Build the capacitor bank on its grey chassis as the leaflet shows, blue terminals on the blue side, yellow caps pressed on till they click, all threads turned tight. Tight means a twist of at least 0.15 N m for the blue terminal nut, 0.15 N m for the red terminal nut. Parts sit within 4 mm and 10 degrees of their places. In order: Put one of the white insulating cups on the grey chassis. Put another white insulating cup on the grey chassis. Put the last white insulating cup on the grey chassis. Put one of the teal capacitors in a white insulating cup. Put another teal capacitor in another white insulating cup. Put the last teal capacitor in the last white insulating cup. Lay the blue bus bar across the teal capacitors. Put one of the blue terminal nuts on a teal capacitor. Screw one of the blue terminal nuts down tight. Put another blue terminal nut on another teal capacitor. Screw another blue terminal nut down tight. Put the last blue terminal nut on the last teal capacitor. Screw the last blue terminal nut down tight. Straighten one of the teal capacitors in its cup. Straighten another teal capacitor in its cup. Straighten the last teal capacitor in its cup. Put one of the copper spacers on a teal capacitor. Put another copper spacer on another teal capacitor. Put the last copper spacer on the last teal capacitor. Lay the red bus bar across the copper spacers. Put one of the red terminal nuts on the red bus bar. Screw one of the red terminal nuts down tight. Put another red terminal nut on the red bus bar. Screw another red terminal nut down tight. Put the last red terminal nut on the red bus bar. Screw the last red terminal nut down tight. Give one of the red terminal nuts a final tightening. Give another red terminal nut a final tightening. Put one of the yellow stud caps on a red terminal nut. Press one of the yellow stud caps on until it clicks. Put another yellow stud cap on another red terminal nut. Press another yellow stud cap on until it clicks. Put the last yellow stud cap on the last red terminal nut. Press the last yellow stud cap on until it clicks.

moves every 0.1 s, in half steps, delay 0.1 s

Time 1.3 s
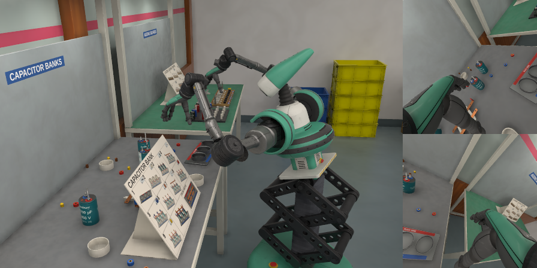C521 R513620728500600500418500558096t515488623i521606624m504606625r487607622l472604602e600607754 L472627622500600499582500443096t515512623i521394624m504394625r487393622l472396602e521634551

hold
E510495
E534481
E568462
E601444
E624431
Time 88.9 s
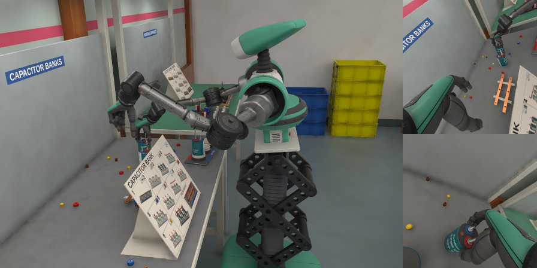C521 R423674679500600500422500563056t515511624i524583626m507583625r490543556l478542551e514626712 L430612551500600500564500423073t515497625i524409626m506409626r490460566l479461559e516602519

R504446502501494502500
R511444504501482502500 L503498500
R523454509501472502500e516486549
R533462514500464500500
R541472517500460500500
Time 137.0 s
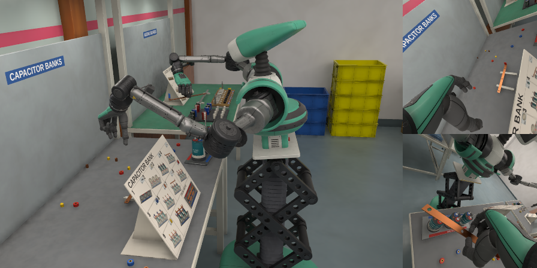C521 R479628717500600500550500414004t518533607i519559608m506545563r490543556l478542551e545582738 L427612532500600499565499424073t515497625i524409626m506409626r490460566l479461559e514602501

hold
hold
hold
R511510485500492500500
R526522463500484500500
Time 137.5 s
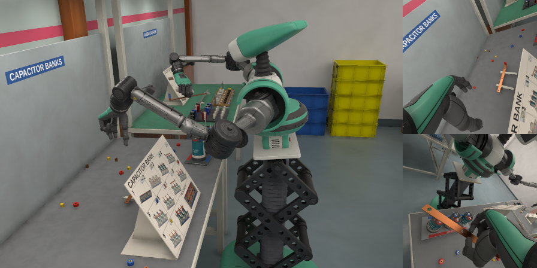C521 R479628716500600500551500414004t518533607i519559608m506545563r490543556l478542551e545582738 L428612532500600499565500424073t515497625i524409626m506409626r490460566l479461559e514602501

R536536446500474500500
R538548442500468500500
R537554445500464500500
R534554448500462500500
R533552449499462498500e488504492
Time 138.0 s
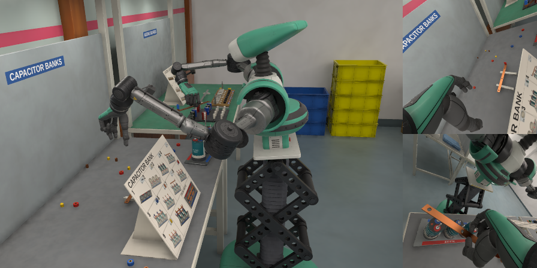C521 R489640702500600501573501432004t518533607i519559608m506545563r490543556l478542551e546586739 L428612532500600500565500424073t515497625i524409626m506409626r490460566l479461559e514602501

R534550448499462498500
R536550446500464500500
R537554445498464501500
R534554448498466501500
R531552453499470498500
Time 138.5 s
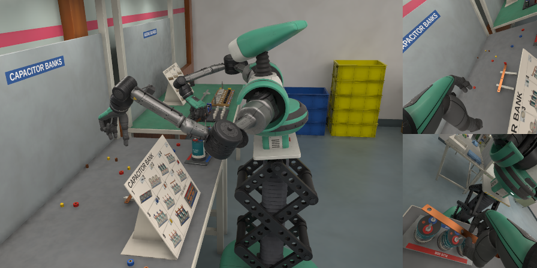C521 R498654688500600500591500459004t518533607i519559608m506545563r490543556l478542551e541588737 L428612532500600500565500424073t515497625i524409626m506409626r490460566l479461559e514602501

R521544469499480498500e479504491
R510536484500490500500
R503520495
hold
hold
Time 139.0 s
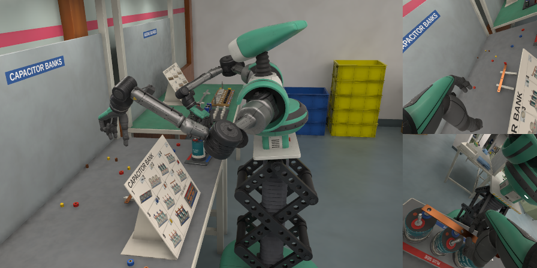C521 R500662684500600500595500468004t518533607i519559608m506545563r490543556l478542551e537589736 L428612532500600500565500424073t515497625i524409626m506409626r490460566l479461559e514602501

hold
R506502500
R510506502498502501500
R510512502
R504512502
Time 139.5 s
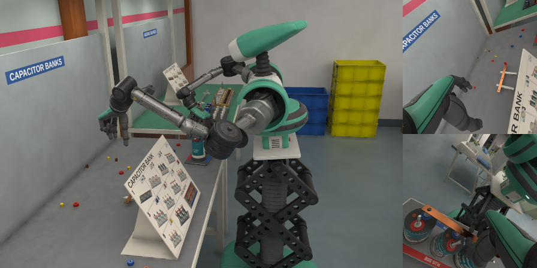C521 R502663684500600500595500467004t518533607i519559608m506545563r490543556l478542551e538589736 L428612532500600500565500424073t515497625i524409626m506409626r490460566l479461559e514602501

hold
R500502500
hold
hold
hold
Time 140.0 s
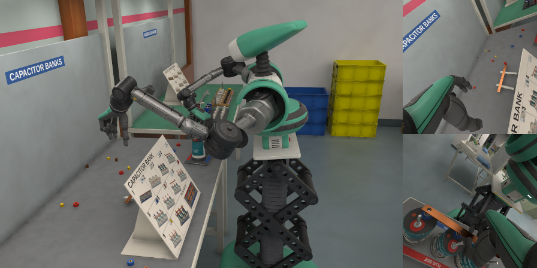C521 R502664684500600499595500467004t518533607i519559608m506545563r490543556l478542551e539590736 L428612532500600500565500424073t515497625i524409626m506409626r490460566l479461559e514602501

hold
R500500500
R500502500
R500504500
R500504500
R500504500
R500504500
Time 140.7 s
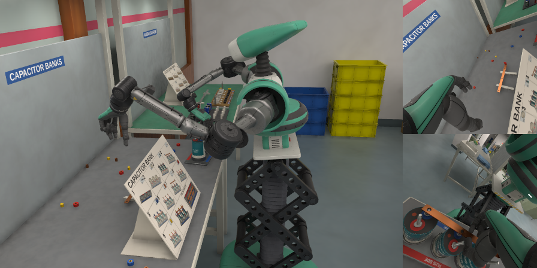C521 R502665684500600500595500467004t518533607i519559608m506545563r490543556l478542551e538590736 L428612532500600500565500424073t515497625i524409626m506409626r490460566l479461559e514602501

R502506499
hold
hold
hold
hold
R500502500
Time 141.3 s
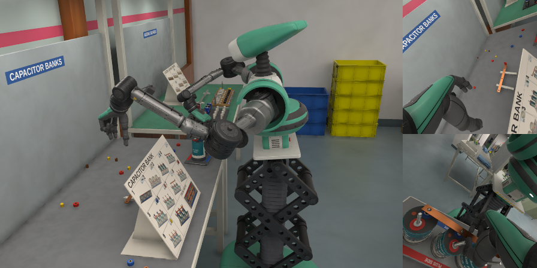C521 R502666684500600500595500467004t518533607i519559608m506545563r490543556l478542551e538591736 L428612532500600500565500424073t515497625i524409626m506409626r490460566l479461559e514602501

R500506500
R500508500
R500508500
R500506500
R500506500
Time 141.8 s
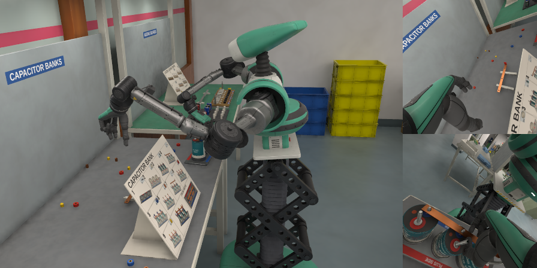C521 R502668684500600500595500467004t518533607i519559608m506545563r490543556l478542551e538591736 L428612532500600500565500424073t515497625i524409626m506409626r490460566l479461559e514602501

hold
hold
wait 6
Rt501505497i501494497
Rt500502499i500498499
Rt500499500i500501500
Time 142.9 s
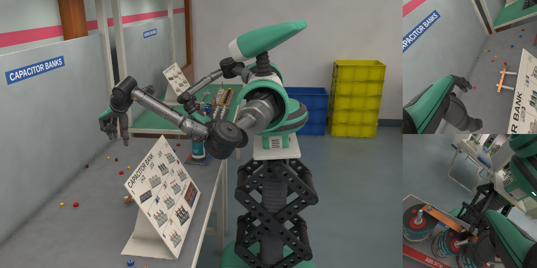C521 R502669684500600500595500467004t518533607i519559608m506545563r490543556l478542551e538592736 L428612532500600500565500424073t515497625i524409626m506409626r490460566l479461559e514602501

Rt500498500i500502500
Rt500497500i500502500
Rt500496500i499505500m500499502r500499502l500499501
Ri499506500m500499506r500498504l500499503
Rr500497505l500499504
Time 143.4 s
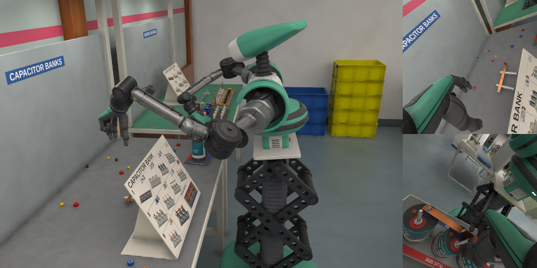C521 R502669684500600499595500467009t518529607i518562608m506545563r490543556l478542551e538592736 L428612532500600500565500424073t515497625i524409626m506409626r490460566l479461559e514602501

Rm500500506r500499506l501498506
Rm500500505r500500504
Ri500500499m500500504r500501503l500500502
R502498499m500500503r500500502l500500502
hold
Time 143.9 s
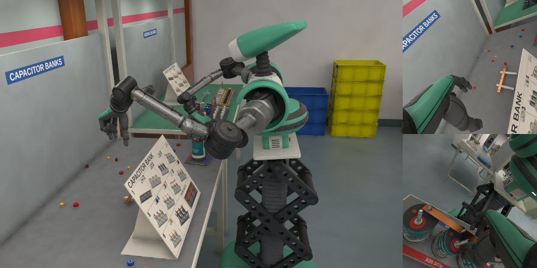C521 R502669684500600500595500467012t518528607i518566608m506544573r490541564l478540558e538592736 L428612532500600500565500424073t515497625i524409626m506409626r490460566l479461559e514602501

Rr500499501
Rr500499501l501500501
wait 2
R501476502
R501454502
R500446500
R500454500
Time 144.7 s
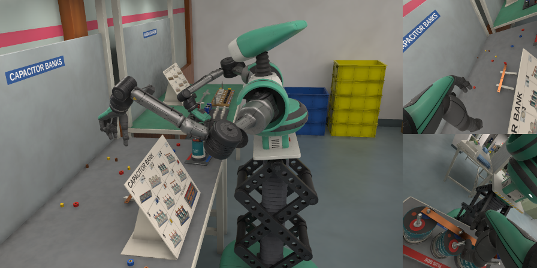C521 R502663684500600499595500467012t518528607i518566608m506544574r490540566l479539560e540590737 L428612532500600500565500424073t515497625i524409626m506409626r490460566l479461559e514602501

R500472500
hold
hold
hold
hold
hold
